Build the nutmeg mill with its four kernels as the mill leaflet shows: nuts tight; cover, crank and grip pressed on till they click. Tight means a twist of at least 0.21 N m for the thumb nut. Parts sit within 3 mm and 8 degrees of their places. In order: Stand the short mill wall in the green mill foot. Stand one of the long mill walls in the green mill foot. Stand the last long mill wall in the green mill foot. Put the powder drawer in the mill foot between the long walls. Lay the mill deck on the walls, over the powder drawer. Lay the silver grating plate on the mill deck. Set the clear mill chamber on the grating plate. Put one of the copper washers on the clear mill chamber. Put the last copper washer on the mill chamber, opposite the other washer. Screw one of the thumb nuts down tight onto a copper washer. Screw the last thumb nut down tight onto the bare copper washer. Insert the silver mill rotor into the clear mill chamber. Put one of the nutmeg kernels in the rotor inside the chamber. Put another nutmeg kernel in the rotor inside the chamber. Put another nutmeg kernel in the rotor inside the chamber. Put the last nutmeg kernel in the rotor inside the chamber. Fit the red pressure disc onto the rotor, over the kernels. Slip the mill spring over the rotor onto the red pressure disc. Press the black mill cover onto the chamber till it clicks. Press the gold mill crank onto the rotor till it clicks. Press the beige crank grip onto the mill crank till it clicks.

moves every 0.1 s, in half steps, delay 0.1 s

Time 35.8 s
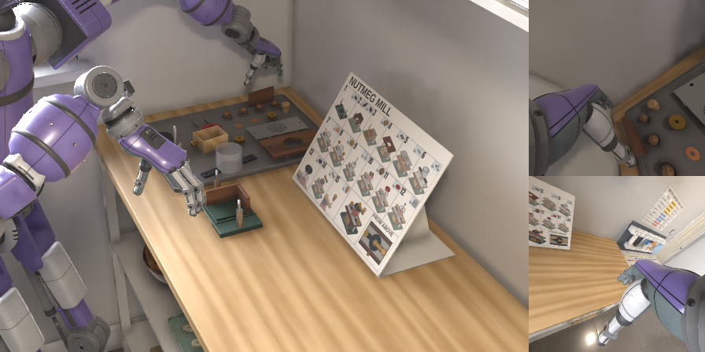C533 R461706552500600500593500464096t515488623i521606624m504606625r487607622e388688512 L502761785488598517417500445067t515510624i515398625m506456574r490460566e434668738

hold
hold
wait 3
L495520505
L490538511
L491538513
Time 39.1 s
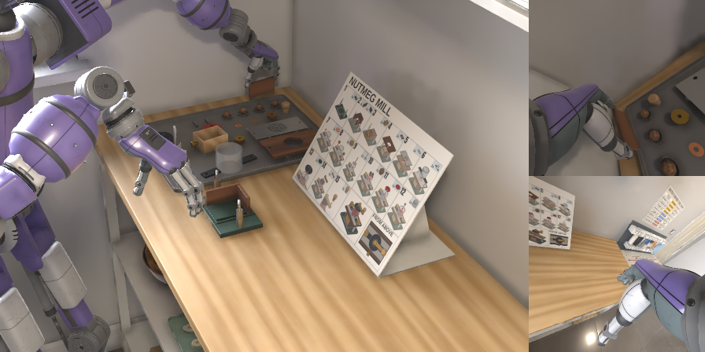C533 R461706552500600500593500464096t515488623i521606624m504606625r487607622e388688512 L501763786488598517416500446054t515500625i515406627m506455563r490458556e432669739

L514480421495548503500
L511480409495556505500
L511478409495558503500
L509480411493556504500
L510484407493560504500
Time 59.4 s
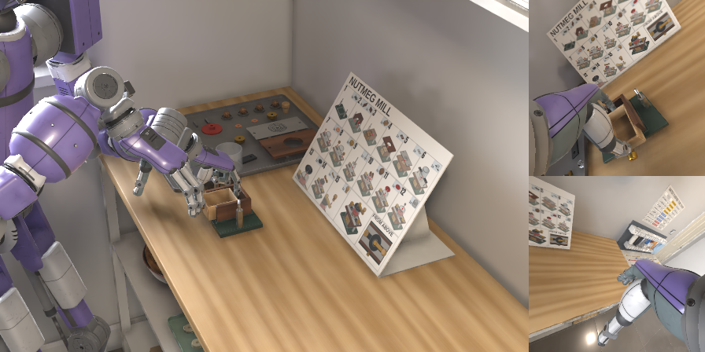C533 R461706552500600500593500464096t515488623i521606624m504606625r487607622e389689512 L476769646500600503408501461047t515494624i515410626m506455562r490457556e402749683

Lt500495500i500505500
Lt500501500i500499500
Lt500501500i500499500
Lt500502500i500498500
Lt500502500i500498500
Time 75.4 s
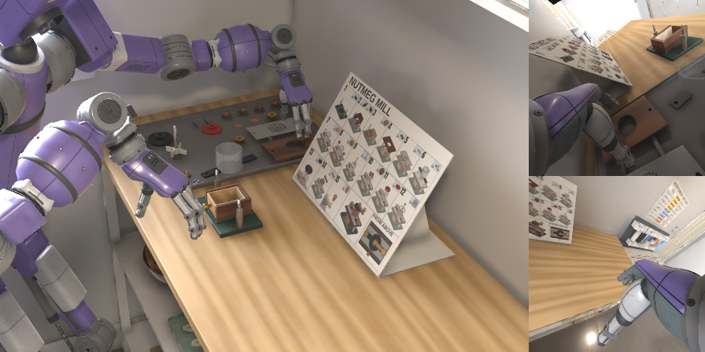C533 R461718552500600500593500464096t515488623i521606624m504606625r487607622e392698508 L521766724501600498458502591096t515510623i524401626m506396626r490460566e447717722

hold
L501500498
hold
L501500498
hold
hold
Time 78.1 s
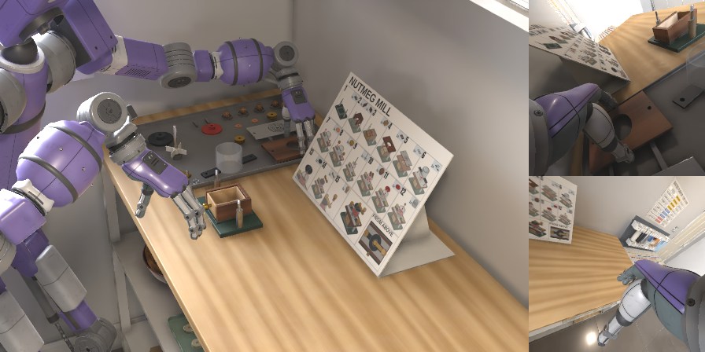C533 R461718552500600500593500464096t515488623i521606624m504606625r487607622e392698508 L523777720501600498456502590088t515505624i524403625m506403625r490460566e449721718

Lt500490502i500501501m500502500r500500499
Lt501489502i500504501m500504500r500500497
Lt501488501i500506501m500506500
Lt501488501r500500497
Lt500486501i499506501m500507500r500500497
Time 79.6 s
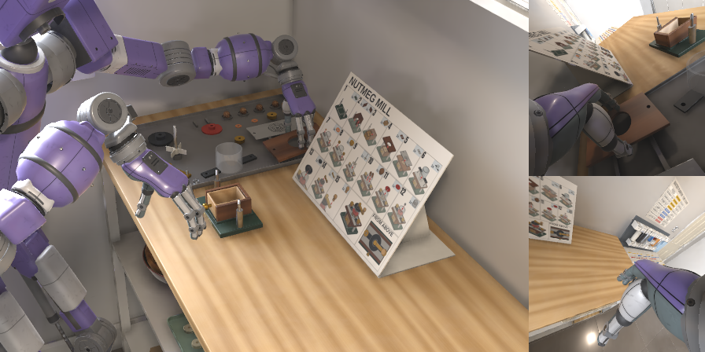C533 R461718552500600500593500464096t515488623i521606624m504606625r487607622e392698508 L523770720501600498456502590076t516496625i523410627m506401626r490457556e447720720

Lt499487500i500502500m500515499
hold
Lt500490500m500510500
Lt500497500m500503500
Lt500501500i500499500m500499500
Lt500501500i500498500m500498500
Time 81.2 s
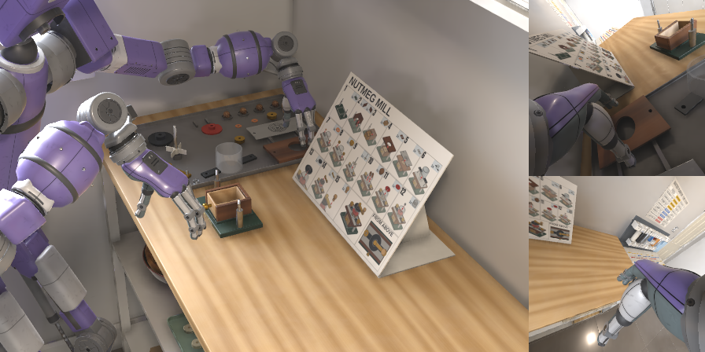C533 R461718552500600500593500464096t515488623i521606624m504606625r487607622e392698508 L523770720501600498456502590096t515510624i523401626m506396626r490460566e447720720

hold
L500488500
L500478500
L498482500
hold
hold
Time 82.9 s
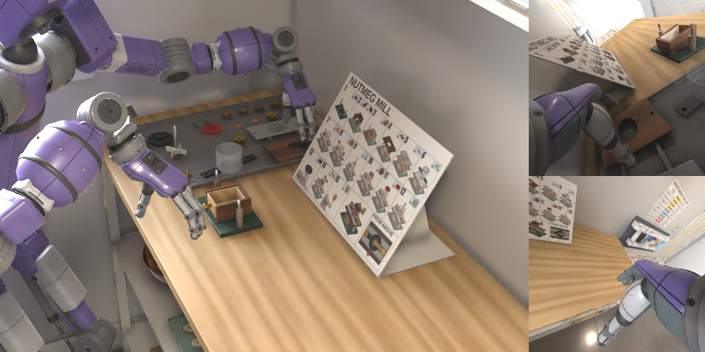C533 R461718552500600500593500464096t515488623i521606624m504606625r487607622e392698508 L523766721501600498456502590096t515510624i523401626m506396626r490460566e447719721

L505542488
L506542490
L503530495t500495501i500498499m500502500
L500526498t500493501i500504499m500508500
L500524500i500505499m500510500
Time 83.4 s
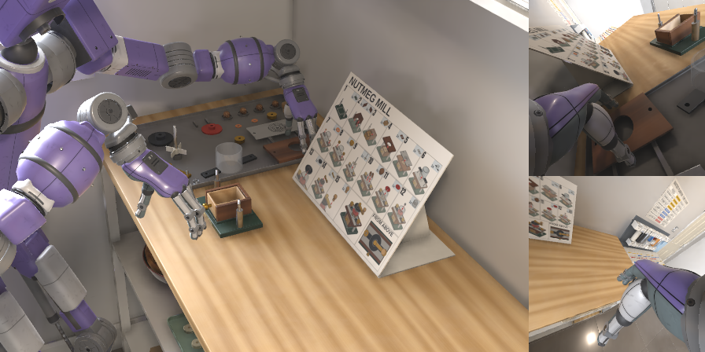C533 R461718552500600500593500464096t515488623i521606624m504606625r487607622e392698508 L524776719501600498456502590090t515506625i523402627m506399626r490460566e449721717

L500516500t500496500i501502499m500504500
L500508500t500498501i500498500m500499500
Lt500490502i500502501m500502500r500500499
Lt500483502i499507501m500507500r500500497
Lt501480502i499510502m500509500
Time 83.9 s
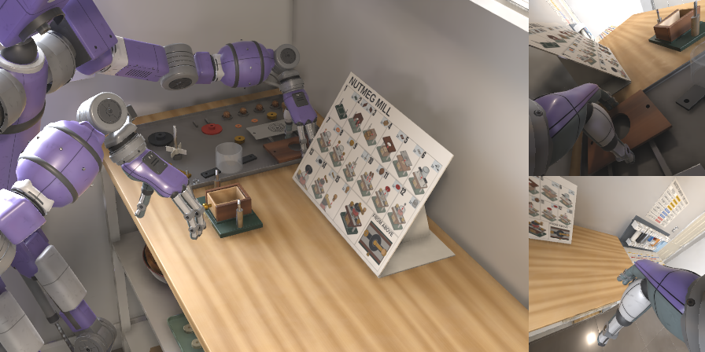C533 R461718552500600500593500464096t515488623i521606624m504606625r487607622e392698508 L524777719501600498456502590089t515505625i524401626m506402625r490459565e449721717

Lm500510500r500500497
Lr500500497
hold
Lr500500497
hold
L500500500t502482502r500499497
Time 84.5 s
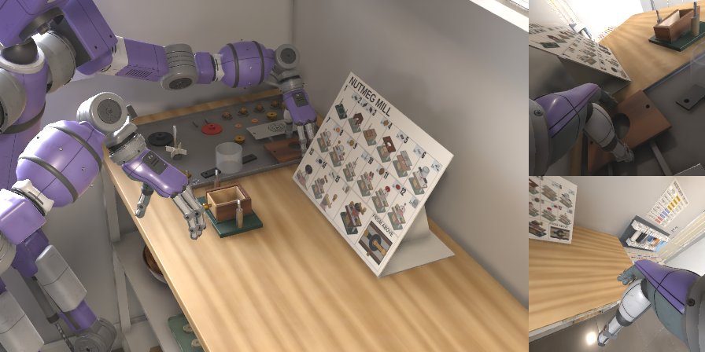C533 R461718552500600500593500464096t515488623i521606624m504606625r487607622e392698508 L524777719501600498456502590087t514504625i523402626m506402625r490459560e449721717

L500488500
L500474500
L500464500r500499498
L500462500
L500476500
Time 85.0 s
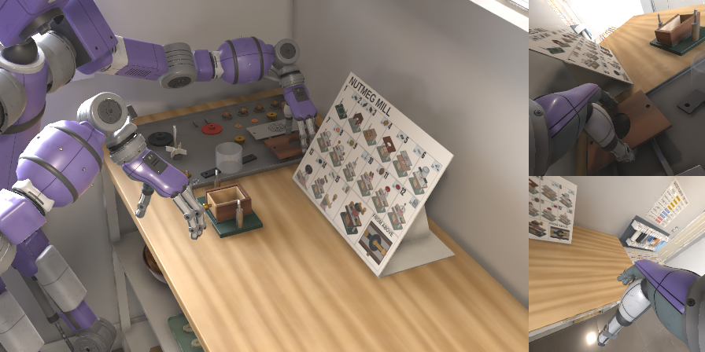C533 R461718552500600500593500464096t515488623i521606624m504606625r487607622e392698508 L524773719501600498456502590087t516504625i523402626m506402625r490458557e448721718

L500490500
hold
hold
L500472500
L497444495500496500500
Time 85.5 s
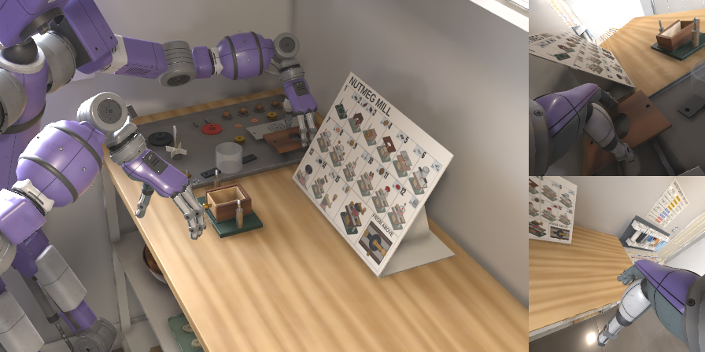C533 R461718552500600500593500464096t515488623i521606624m504606625r487607622e392698508 L524769719501600498456502590087t516504625i523402626m506402625r490458556e448720720

L486436477500484500500
L473444457500472500500
L463454439500462502500
L452464423498452500500
L449476418498448500500
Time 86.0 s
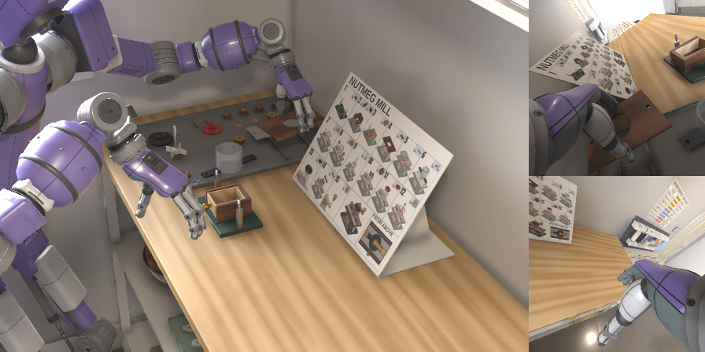C533 R461718552500600500593500464096t515488623i521606624m504606625r487607622e392698508 L518754708501600500435501576087t516504625i523402626m506402625r490458556e431726728

L452482423498444500500
L454488423498440500500t499482501r500499500
L451494415498438500500e472540480
L445500410498438500500e488544468
L444504405498440500500e504542458
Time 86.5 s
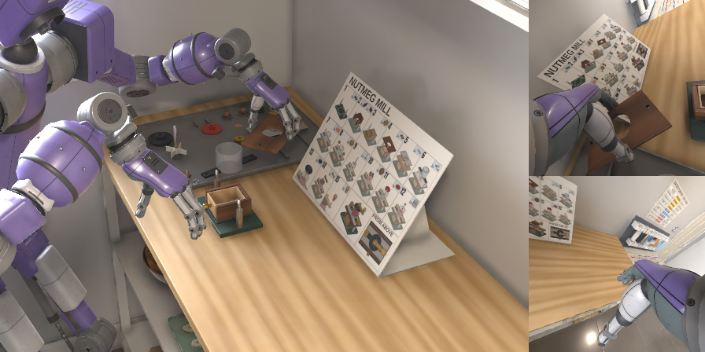C533 R461718552500600500593500464096t515488623i521606624m504606625r487607622e392698508 L504751686501600500405501532087t515504624i523402626m506402625r490457556e421736725

L440510399498440500500e520544446
L441514401498442500500e530546429
L448516412500450500500
L464510439500468500500
L478508462500482502500
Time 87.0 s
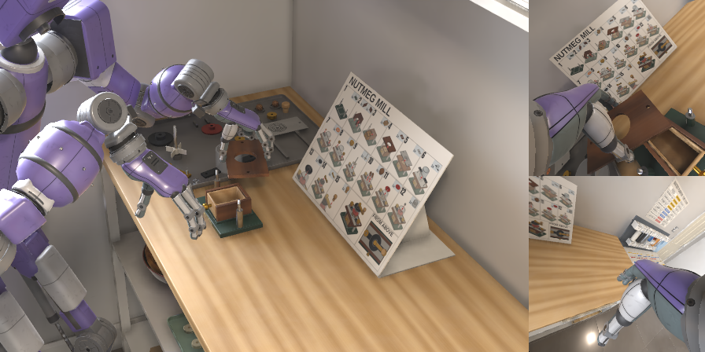C533 R461718552500600500593500464096t515488623i521606624m504606625r487607622e392698508 L489754662502600500402502482087t515504624i523402626m506402625r490457556e427747708

L483508471500486502500e519506477
L485504463498488500500e540476505
L485504463498488500500t501482502e580416550
L482508469500486500500e601378560
L480512476500484502500e594380533
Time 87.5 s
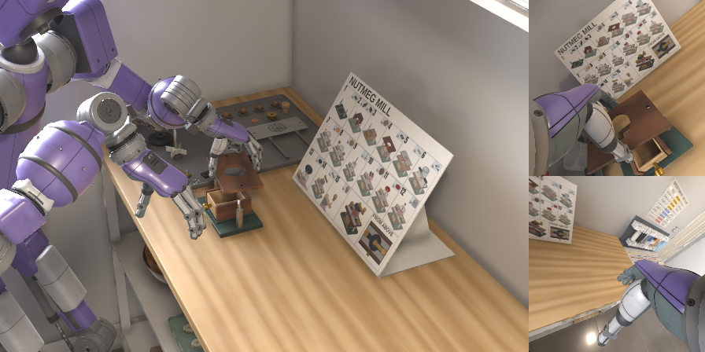C533 R461718552500600500593500464096t515488623i521606624m504606625r487607622e392698508 L485756652503600500405503469087t515504624i523402626m506402625r490457556e443733712

L484508483499486504500e568412508
Le533452502
L498502500499498502500
hold
hold
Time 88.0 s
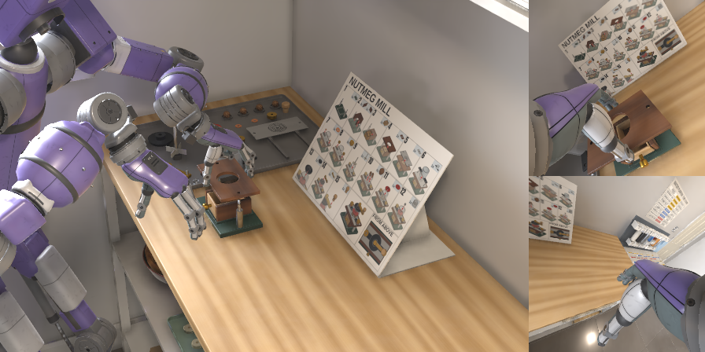C533 R461718552500600500593500464096t515488623i521606624m504606625r487607622e392698508 L482757649502600500408502461087t515504624i523402626m506402625r490457556e452722713

hold
hold
hold
L500498498501500498500
L499498496e507494496
L499504496
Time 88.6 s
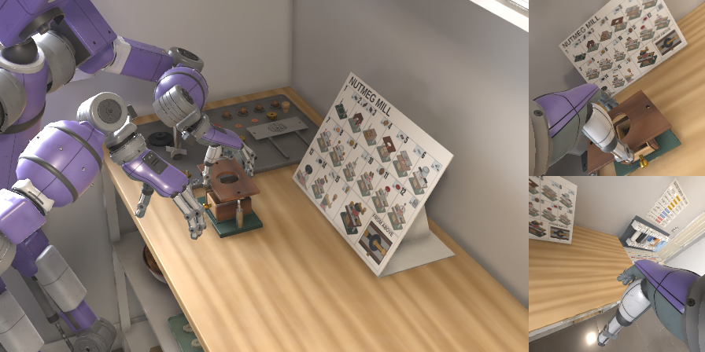C533 R461718552500600500593500464096t515488623i521606624m504606625r487607622e392698508 L482757649503600501408503461087t515504624i523402626m506402625r490457556e452722713

L500510500500502500500
L500512500
L500510500
L500510500
L500508500
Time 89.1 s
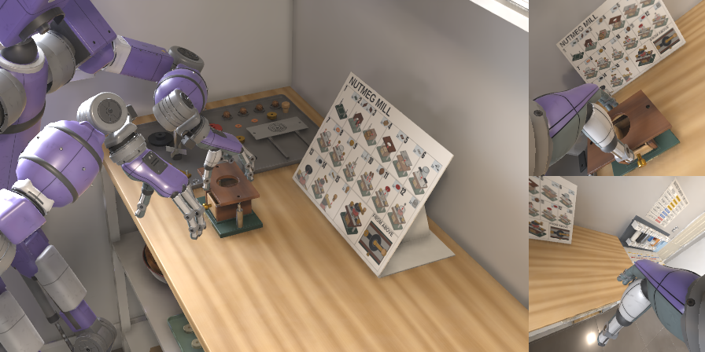C533 R461718552500600500593500464096t515488623i521606624m504606625r487607622e392698508 L482760649503600501408503462087t515504624i523402626m506402625r490457556e452722714

L498506500
hold
hold
hold
L500514500
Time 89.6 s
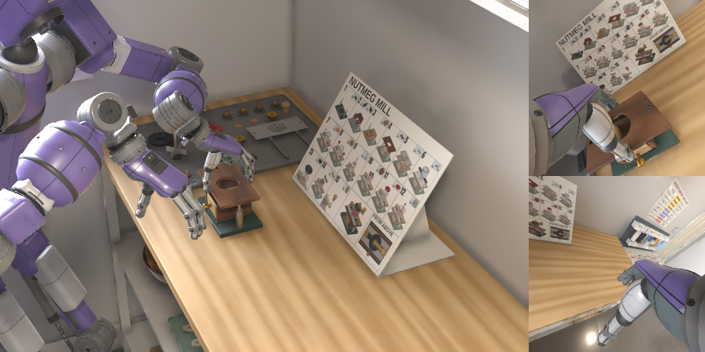C533 R461718552500600500593500464096t515488623i521606624m504606625r487607622e392698508 L482761649503600501408503462087t516504625i523402626m506402625r490457556e451722714

L500526500
L500526500
L500518498
L500512498
hold
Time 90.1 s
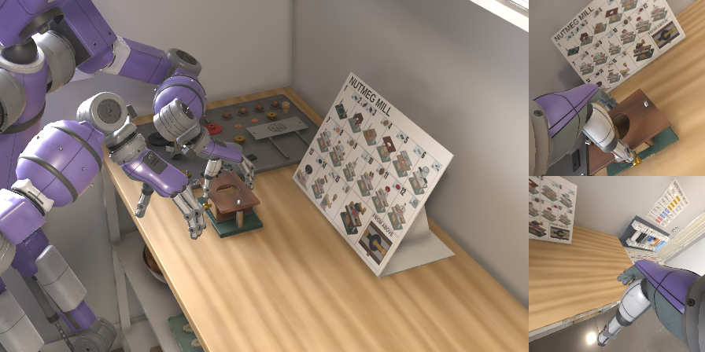C533 R461718552500600500593500464096t515488623i521606624m504606625r487607622e392698508 L482766649503600501408503462087t516504625i523402626m506402625r490457556e450724714

hold
L500500500
Lt500487502i500507501m500507501
L500502500t500496500i500502500m500502500
Lt500501500i500499500m500499500
Lt500501500i500499500m500499500
Lt500501500i500498500m500498500
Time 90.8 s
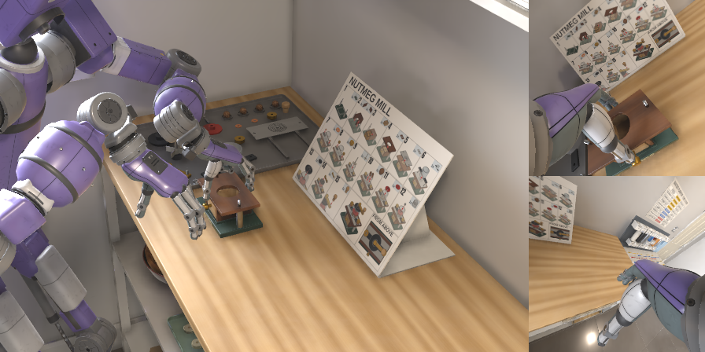C533 R461718552500600500593500464096t515488623i521606624m504606625r487607622e392698508 L482766649503600501408503462090t516506624i523400626m506401625r490457556e450724714

Lt500502500i500498500m500498500
L500500500t500503500i500497500m500496500
Lt500503500i500499500m500496500r500501502
L500496502500498500500t499496500i500502500m500504500r500503511
L505474511500494500500i500503500m500505500r500503510
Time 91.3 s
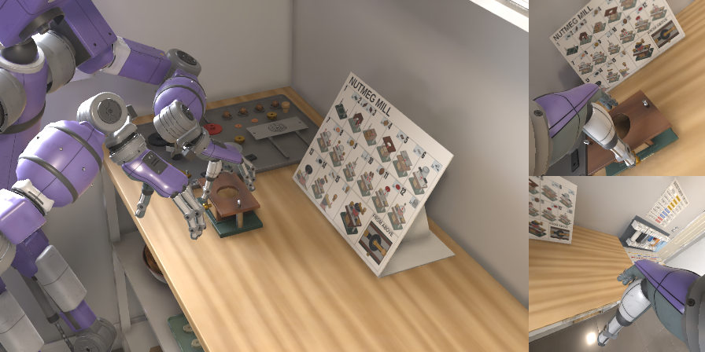C533 R461718552500600500593500464096t515488623i521606624m504606625r487607622e392698508 L482766649503600501408503462095t515508624i523399626m506398625r490459559e450724714

L510454531500486500500t500494500i501503500m500505500
L520460567500468500500t500496500i501504500m500504500e496462534
L531476602500450500500t500497500i500504500e483454549
L539484616500440502500t500496501i500501500e476456553
L536488615500438502500t500490501i500502500m500504500r500500498e477460543
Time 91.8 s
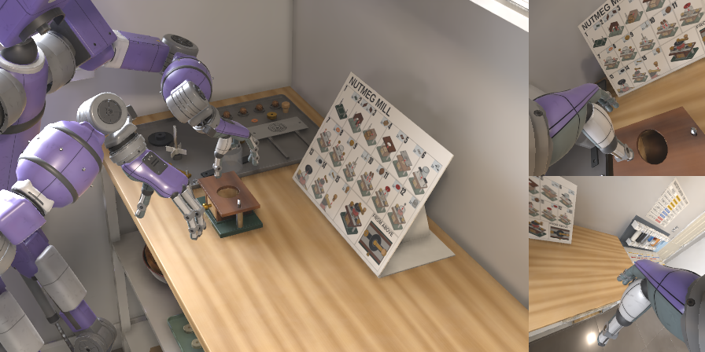C533 R461718552500600500593500464096t515488623i521606624m504606625r487607622e392698508 L488758669502600501426502432081t515501624i524405626m506405625r490460566e447714723

L535494609500438500500t500501500i500501500m500501500r500500501e481464533
L535498611500434500500t500503499r500500501e484466527
L536504613500436502500r500500501e485472522
L537510617500438500500e488476517
L538516621500440500500
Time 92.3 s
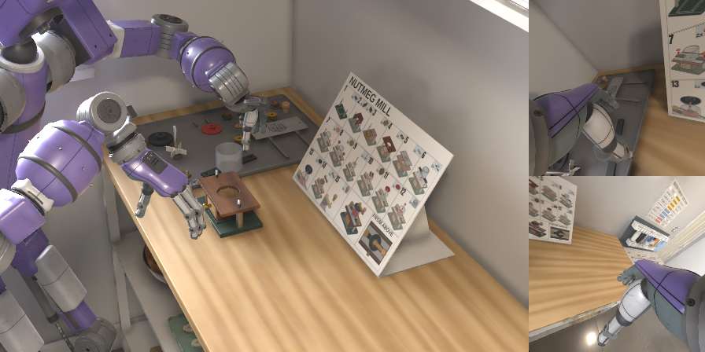C533 R461718552500600500593500464096t515488623i521606624m504606625r487607622e392698508 L498758700500600501477501403080t515501624i524406626m506406625r490460566e442706731

L539520624500444500500
L538524622500448500500
L538526621500450498500
L536528613501456498500
L533526603502460500500
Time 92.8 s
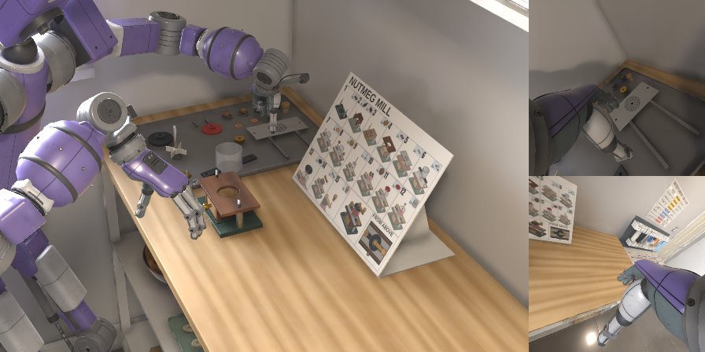C533 R461718552500600500593500464096t515488623i521606624m504606625r487607622e392698508 L508765733500600499526499404080t515501624i524406626m506406625r490460566e443706730

L528522580502470500500
L520516557502480500500
L511510526502492500500
L504504507
hold
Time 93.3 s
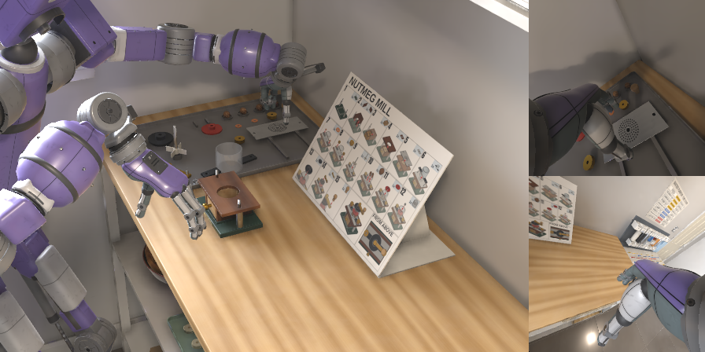C533 R461718552500600500593500464096t515488623i521606624m504606625r487607622e392698508 L512768746500600499542500409080t515501624i524406626m506406625r490460566e448710725

hold
hold
hold
hold
L500520500
L500540500
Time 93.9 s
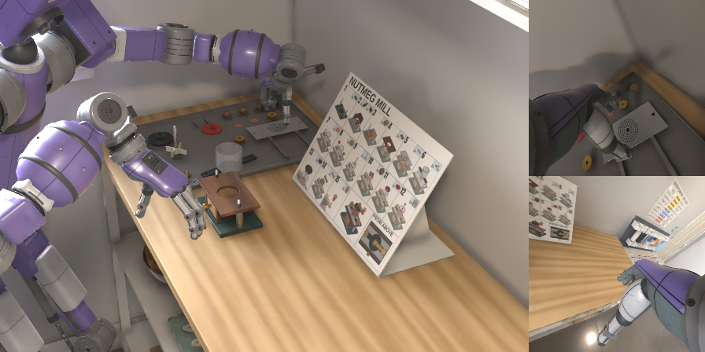C533 R461718552500600500593500464096t515488623i521606624m504606625r487607622e392698508 L512770746500600500542500409080t515501624i524406626m506406625r490460566e448710725

L500542498
L502532500t500496500i500501499m500503500
L502526500t500493500i500507499m500508500
L500522500i500511500m500510500
L497514503t500494500i500506500m500505500
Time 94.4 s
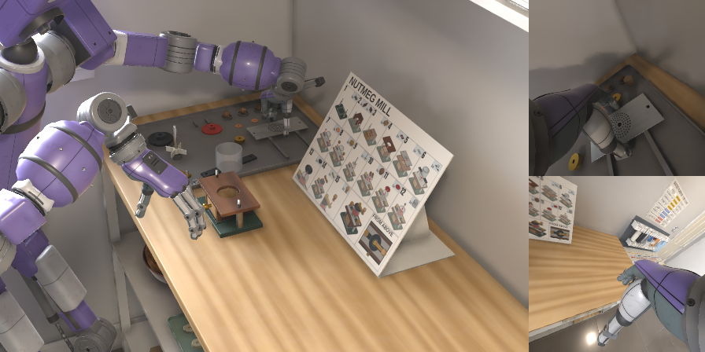C533 R461718552500600500593500464096t515488623i521606624m504606625r487607622e392698508 L512778746500600500542500409068t515495624i524412625m506412625r490460566e449714722

L497508505t500497500i500501500m501500500
L499502504t500490501i500502501m500501500r500500499
Lt500488500i500504500m500503499r500500497
Lt501486500i499507500m500505500
Lm500507500r500500497
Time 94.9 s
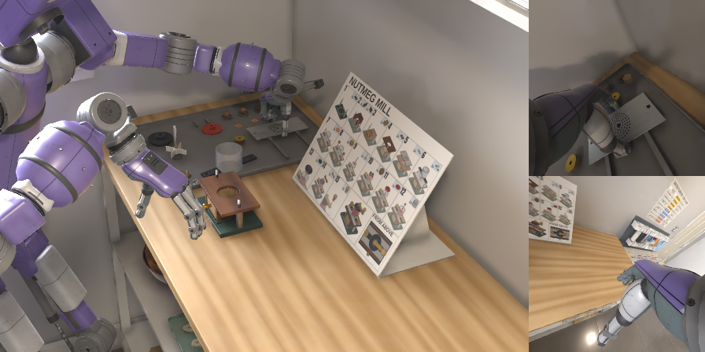C533 R461718552500600500593500464096t515488623i521606624m504606625r487607622e392698508 L512779746500600500542500409066t515494624i524413625m506413625r490460564e449714722

Lt501485500i499508500r500500497
Lt501484499m500507499r500500497
Lt501483499i500509500m500508499r500500497
Lt501482499r500499497
L500498500
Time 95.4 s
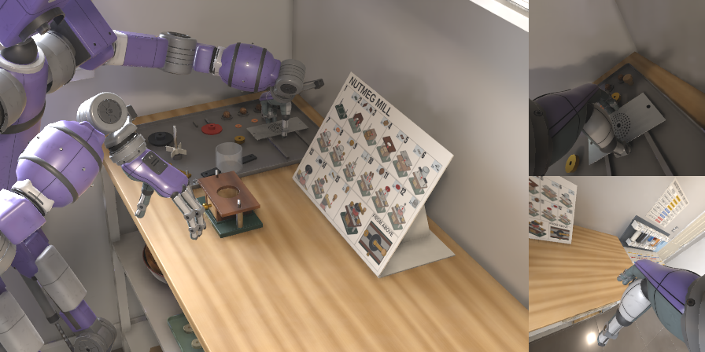C533 R461718552500600500593500464096t515488623i521606624m504606625r487607622e392698508 L511779746500600500542500409065t515494624i524414625m506413625r490460559e449714722

L500488500
L500474500t501481499r500499498
L500464500e496476515
L500464500t501485498i499509499m500508499e497476513
L500474502t500490499i499507500m500506500r500499499e498486507
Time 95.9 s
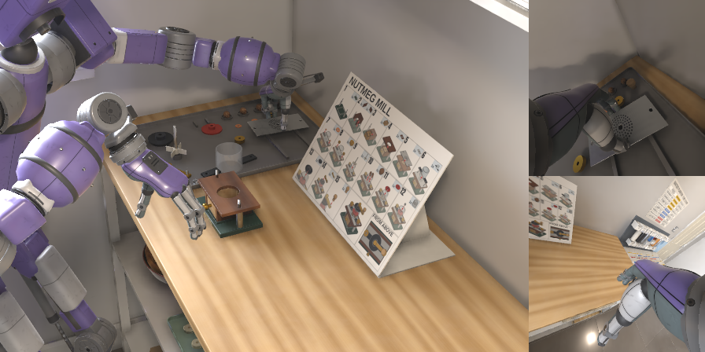C533 R461718552500600500593500464096t515488623i521606624m504606625r487607622e392698508 L511773746500600500542500409056t515488625i524417625m506416625r490458556e448711725

L500488502t500493500i499505500m500504500
L500498500500500500500t501494500i500503500m500503500r500499500
Lt500495500m500502500r500500502
Lt500496500i500502500r500501503
Lt500497500m500501500r500501503
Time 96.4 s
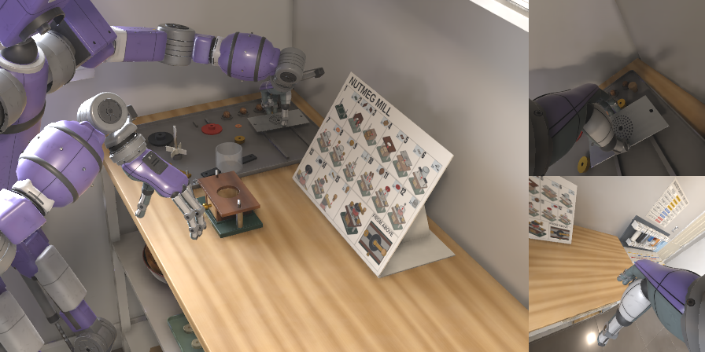C533 R461718552500600500593500464096t515488623i521606624m504606625r487607622e392698508 L512771746500600500542500409057t515489625i524417626m507417626r490457557e448710725

Lt500501500i500499500m500498500r500501503
Lt500509500i500491500m500492500r500501505
Lt500514500i500487500m500489500r500501506
Lm500491500r500501505
hold
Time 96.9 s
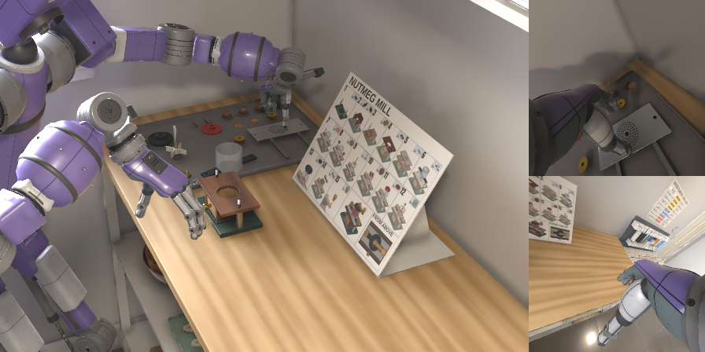C533 R461718552500600500593500464096t515488623i521606624m504606625r487607622e392698508 L512771746500600500542500409077t515499625i524407626m507407626r490459565e448710725

hold
hold
L500488500
L500478500
L500484500
L500494500
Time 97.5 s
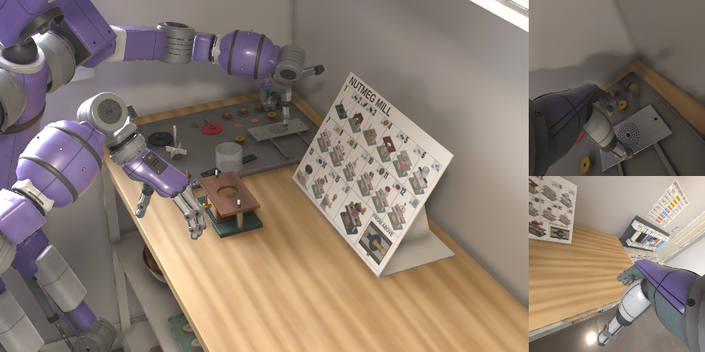C533 R461718552500600500593500464096t515488623i521606624m504606625r487607622e392698508 L512769746500600500542500409080t515501625i524406626m507405626r490460566e448709725

hold
hold
L500500498
L501500494
hold
hold
